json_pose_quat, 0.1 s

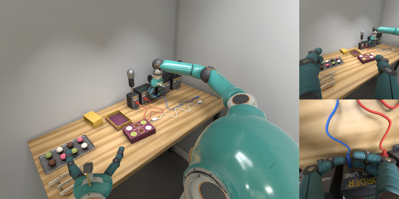R 623 -352 44, 8 -2 -100, 35 94 1, 17, tips 0 -17 130, 12 16 130, -12 16 130. L 358 301 257, 77 -63 -7, -64 -77 -8, 126, tips 0 75 145, 12 -74 147, -12 -74 147. Base. Camera 1 481 669, 54 -66 -53, -78 -62 -2
{"right": {"position": [0.623, -0.352, 0.044], "rotation": [0.043, 0.178, 0.983, -0.004], "gripper": 0.017, "thumb": [0.000, -0.017, 0.130], "index": [0.012, 0.016, 0.130], "middle": [-0.012, 0.016, 0.130]}, "left": {"position": [0.358, 0.301, 0.257], "rotation": [0.205, 0.678, -0.275, 0.650], "gripper": 0.126, "thumb": [0.000, 0.075, 0.145], "index": [0.012, -0.074, 0.147], "middle": [-0.012, -0.074, 0.147]}, "base": [0.000, 0.000, 0.000]}

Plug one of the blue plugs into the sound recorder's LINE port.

{"right": {"rotation": [0.043, 0.171, 0.984, -0.003], "thumb": [0.000, -0.018, 0.130], "middle": [-0.012, 0.016, 0.131]}}
